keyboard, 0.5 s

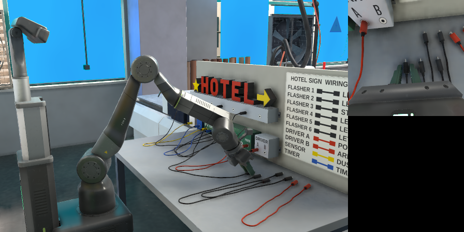R 291 507 1254, 52 82 25, 44 0 -90, 21. Base. Camera 1383, 0 21 98, 100 2 0

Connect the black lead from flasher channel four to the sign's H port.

> a2 r12 s1 x21
